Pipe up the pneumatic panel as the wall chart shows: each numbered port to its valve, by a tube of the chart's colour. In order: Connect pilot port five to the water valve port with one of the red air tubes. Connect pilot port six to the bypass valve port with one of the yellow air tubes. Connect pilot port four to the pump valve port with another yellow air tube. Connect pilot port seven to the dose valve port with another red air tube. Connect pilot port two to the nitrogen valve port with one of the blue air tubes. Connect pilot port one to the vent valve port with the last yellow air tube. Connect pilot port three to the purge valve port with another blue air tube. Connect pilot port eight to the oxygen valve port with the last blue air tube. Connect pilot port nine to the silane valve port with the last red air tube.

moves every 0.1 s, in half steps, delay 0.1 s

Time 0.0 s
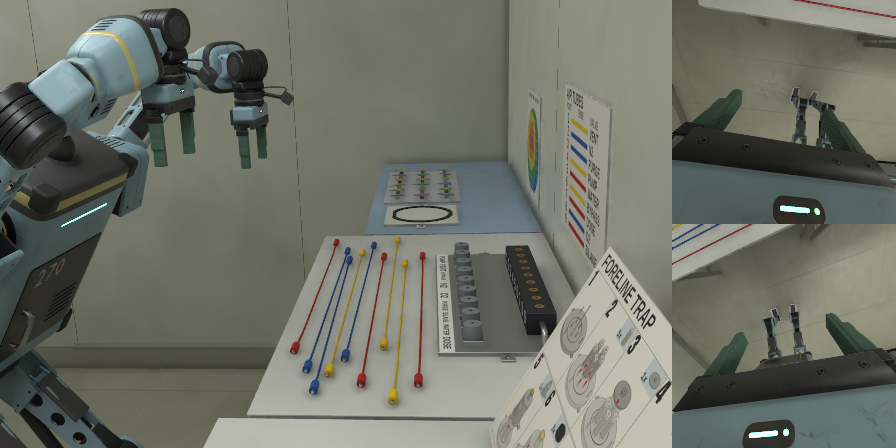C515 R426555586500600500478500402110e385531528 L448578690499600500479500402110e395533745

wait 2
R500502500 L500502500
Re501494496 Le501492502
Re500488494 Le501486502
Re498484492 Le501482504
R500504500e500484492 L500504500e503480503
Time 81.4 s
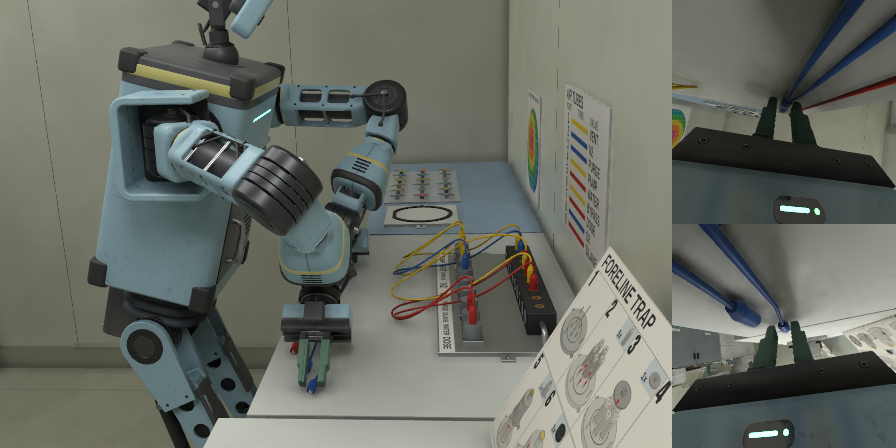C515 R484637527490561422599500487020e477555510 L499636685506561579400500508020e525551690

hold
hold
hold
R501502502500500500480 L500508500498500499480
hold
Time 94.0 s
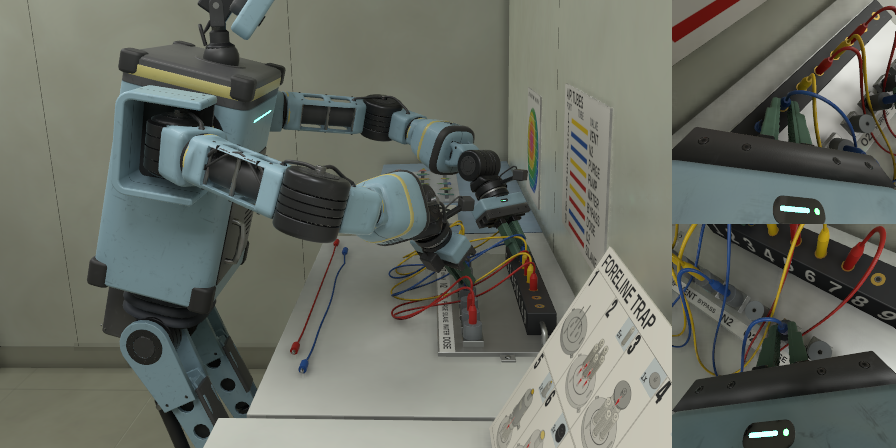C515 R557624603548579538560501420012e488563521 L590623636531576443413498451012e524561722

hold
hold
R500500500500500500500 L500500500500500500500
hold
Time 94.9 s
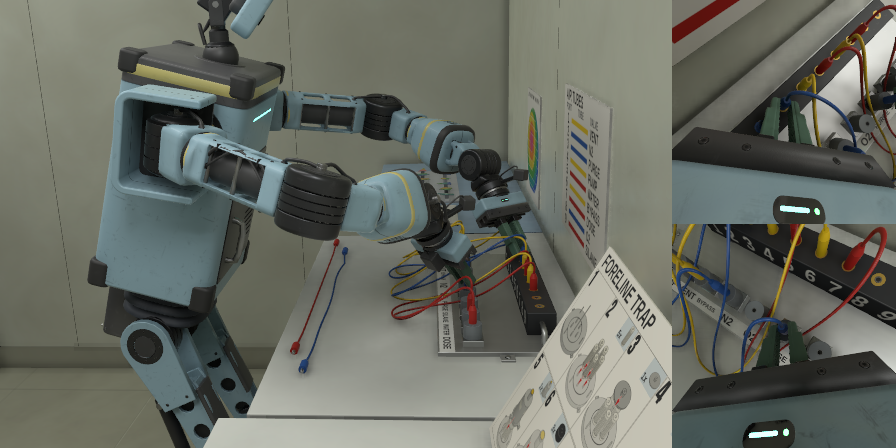C515 R557623603548579538560501420019e488562521 L590623636530577444413498451019e523560722

hold
R493498498 L498498509
R482478489 L492480523498500499500
R468456478495498504500 L478460538504500501500
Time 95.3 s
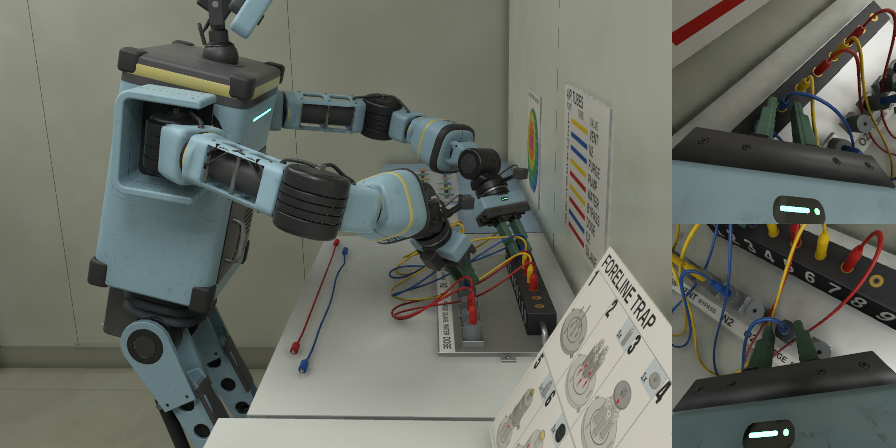C515 R557623603548579538560501420028e487562521 L590622636530577443413498451021e523560722

R450440467483492511500 L453440554520504504500
R434436455472486517500 L430434560533508507500
R424448448461482524500 L413446564545512510500e489416533
R418466441456480528500 L403466567552514514500e489418518
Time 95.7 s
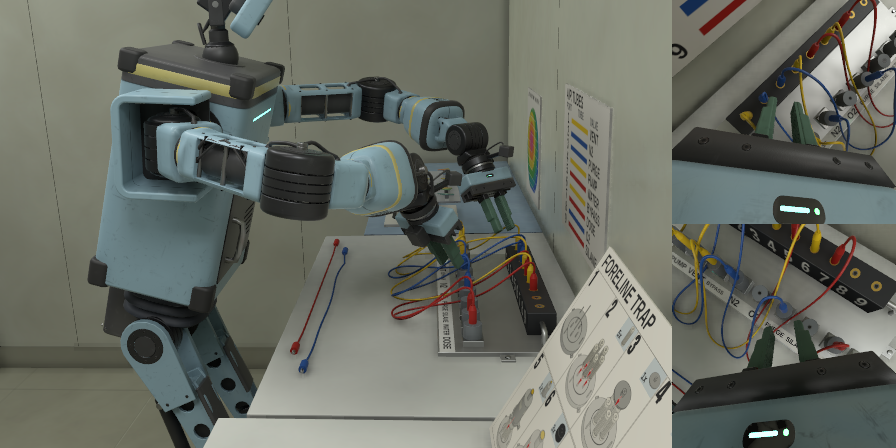C515 R547611596541586530565496424028e482552515 L580610647527584452411502454021e521548733

R415490440454480528500 L400490570555514515500
R417504439452480529500 L400504571554514513500
R415512440453480531500e507470508 L398510572554514513500
R415510438452480529500 L398508572554514513500
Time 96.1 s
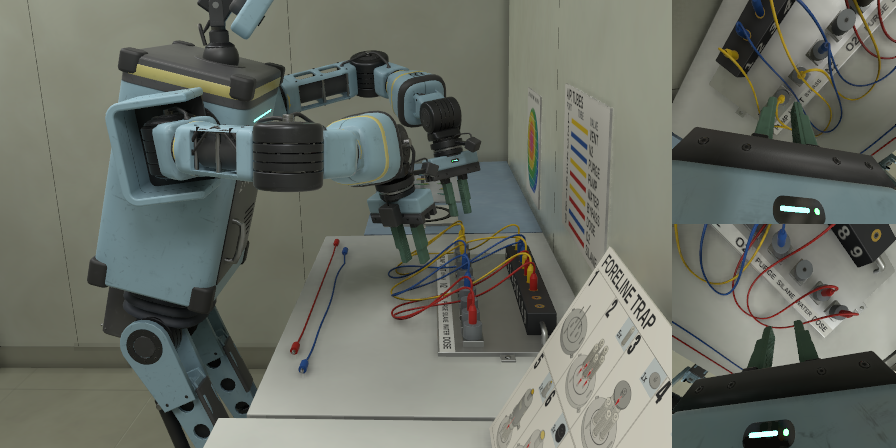C515 R529607583520598504577486437028e481543514 L559607661515598486407509466021e518534736

R417508437452480529500 L398508570556516514500e501462475
R417510437453480531500 L400510570556516514500e503466470
R417512437452478529500 L400510571555514515500e506478465
R418518437452478529500 L401518573555514515500e511492459
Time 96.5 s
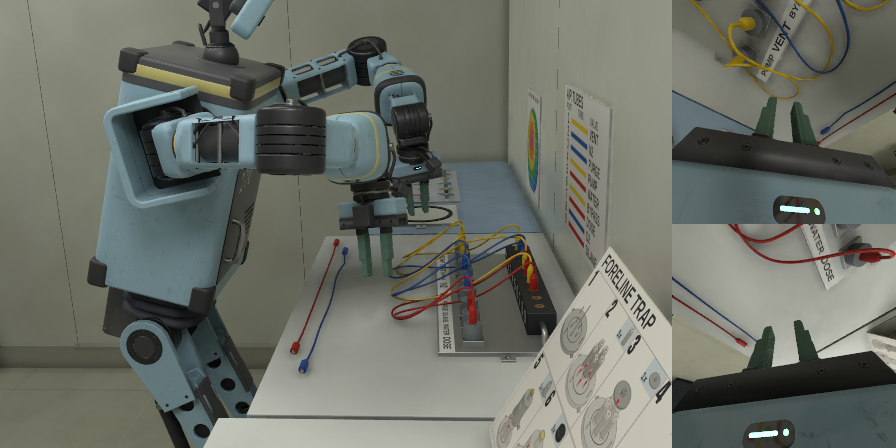C515 R510609569501596471588485455028e482539515 L537609676506597524402511481021e518527732

R426530432452480529500 L403532575556514513500e518510449
R429542431454480528500 L407544574554514513500e524528441
R427548438459482525500 L405552568548512513500e525544438
R426548449465484521500 L408554561541510511500
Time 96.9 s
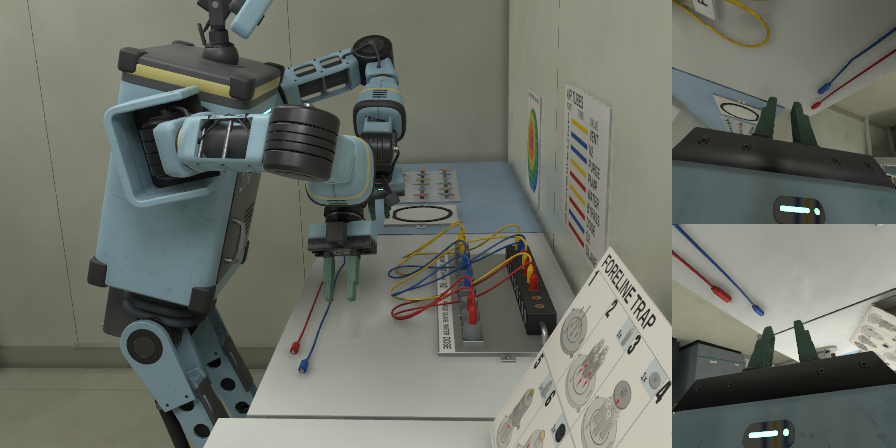C515 R494615555490579440596492473028e486542518 L516615692502580560400506495021e521528723

R435544463474488516500 L422548546531508507500
R448544478483494511500 L440546530521506506500
R470540490491498505500 L465540515
R489532497 L485532505502500501500
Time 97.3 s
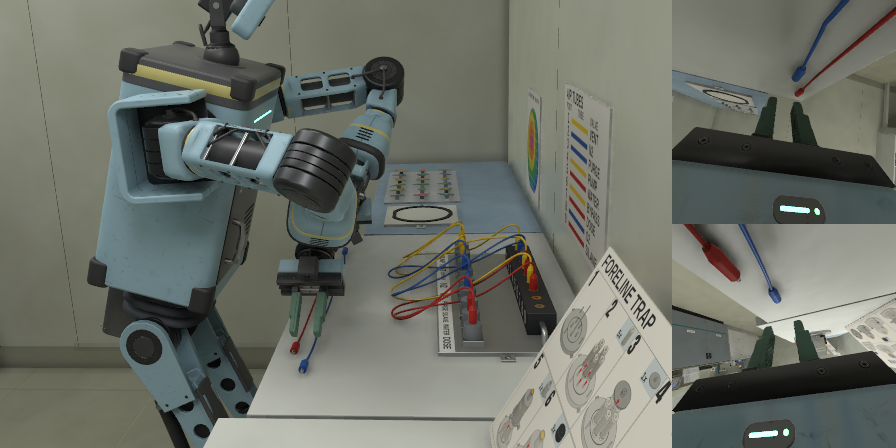C515 R480625546487563423599499483028e490552521 L499626703502563578400500502021e526541711

R496518499501500502500 L496518501
hold
L500500500500500500500
hold
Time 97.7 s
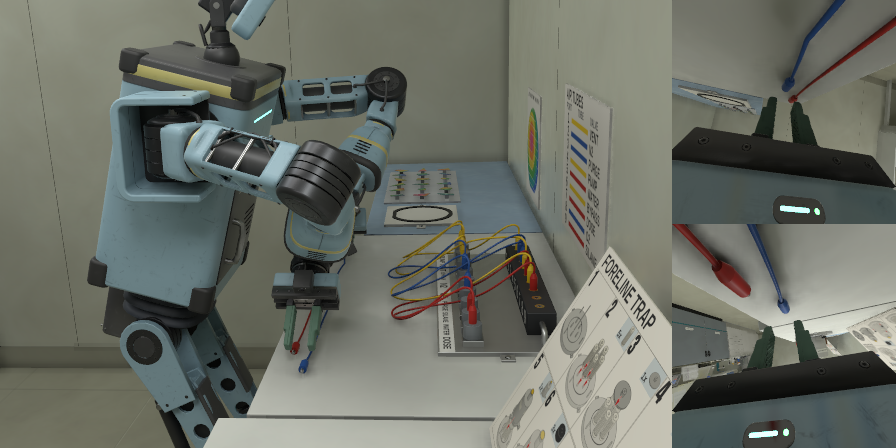C515 R478629546487562423599500484028e490556522 L498630703502562578400500502021e526545710

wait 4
L498498501
hold
hold
hold
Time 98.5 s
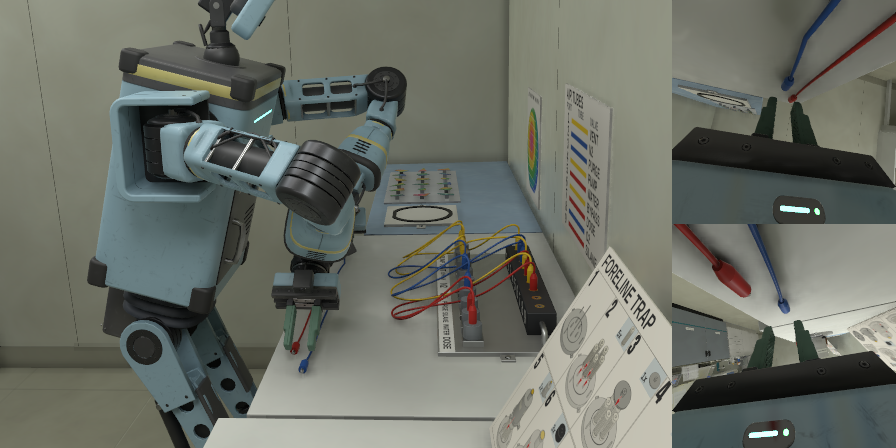C515 R478629546487562423599500484028e490556522 L497630704502562578400500503021e526545710

R506512498499496498492 L500510500500506500500
R510522497498492499500 L500520500500510500500
R508528498498494501500 L500526500500508500500
R504528499500496500500 L502528499500504500500
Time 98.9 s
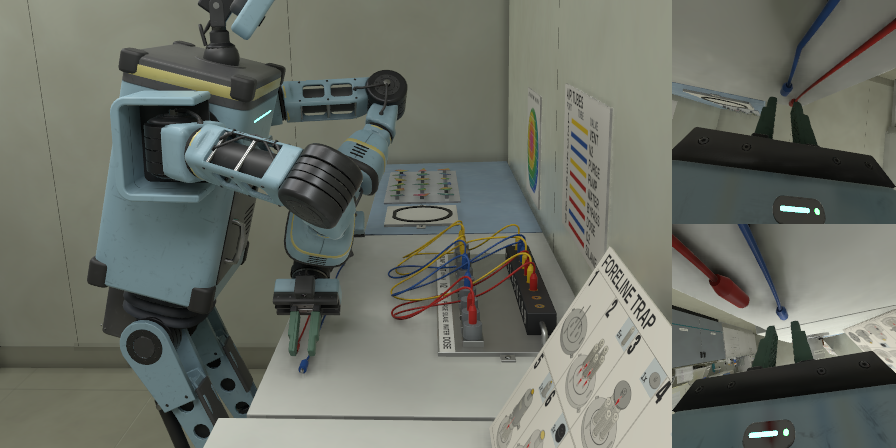C515 R480632545490561422599500487020e491557523 L497632704505562578400500507021e526547708

R500524500 L502526499
R501518502 L500520500
R501510502 L500510500
R500504500
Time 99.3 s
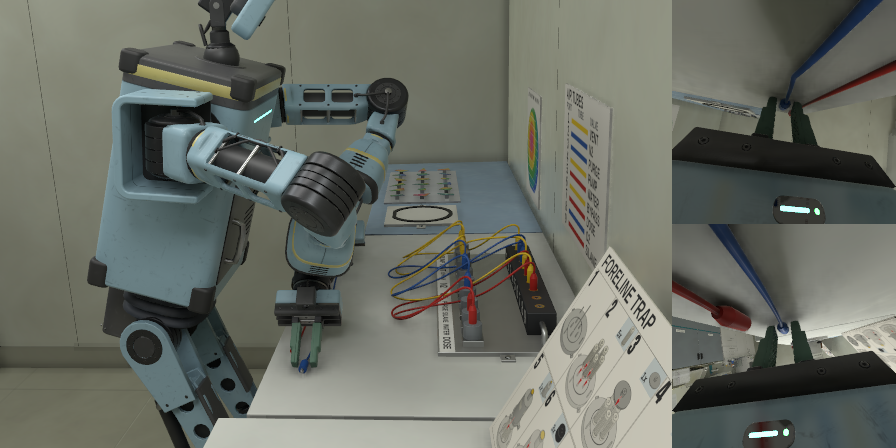C515 R480637545491561422599499488020e492561525 L498637704506562578400500508021e526551707

hold
hold
R500502500500500500480 L500502500500500500479
hold
hold
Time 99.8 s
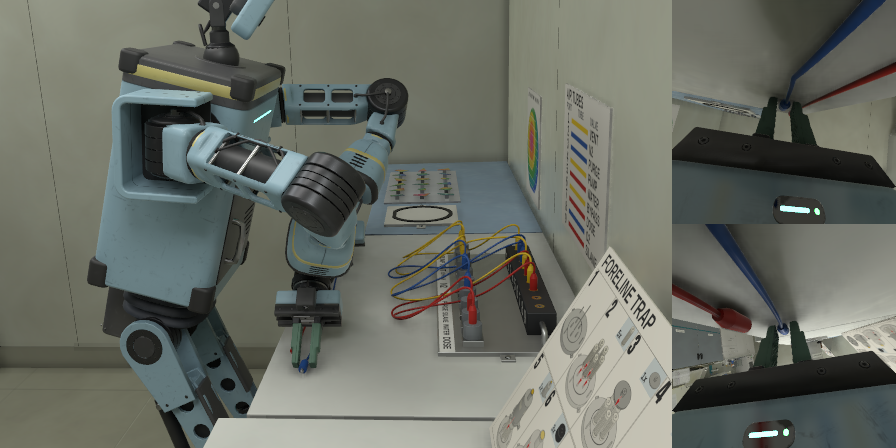C515 R480637545491561421599499488013e492561525 L498637704507562579400500508013e526551706

R499502498
R502490499e502486499 L501490498
R509470502503500497500 L507470494498500499500
R535450504506500492500 L531452485496500493500
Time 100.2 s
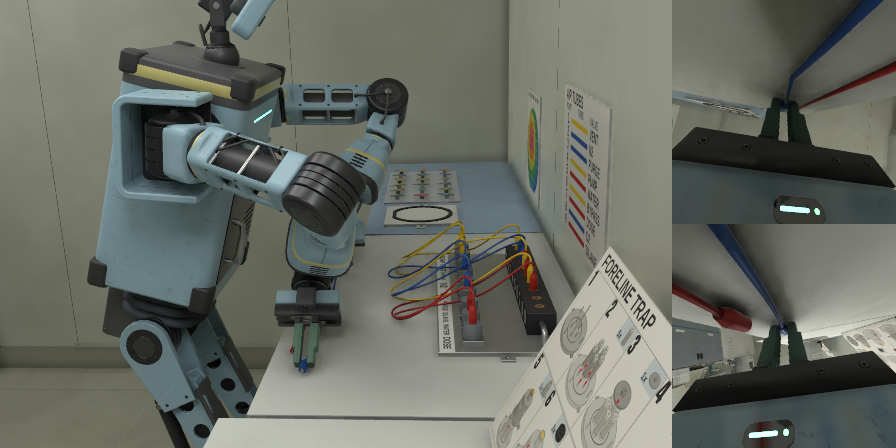C515 R480636545491561421599500488012e492560525 L498636703506562579400500508012e526551706

R570440504509498487500 L563444473492500486500
R595436505512496478500 L586442460485502479500e493426511
R606434506517496468500 L596442451481502470500e490426507
R604436505523494460500 L590446444474502462500e488438508
